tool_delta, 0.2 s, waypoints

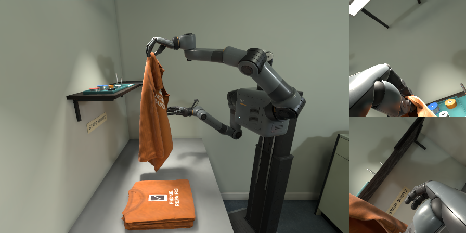R -30 296 1084, -65 -5 -76, -76 0 65, 62, tips 17 8 124, 27 86 124, 6 86 125, -16 86 121. L -134 -63 939, -70 71 2, 69 68 24, 0, tips 16 -38 124, 24 -52 125, 6 -53 126, -13 -47 121. Base. Camera 722, -1 29 96, 100 2 0

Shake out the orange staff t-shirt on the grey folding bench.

R500499504499500500501t500500500i500501499m500501500r500500501 L500500499t505468486i499519492m500510495r500500500 B500500500
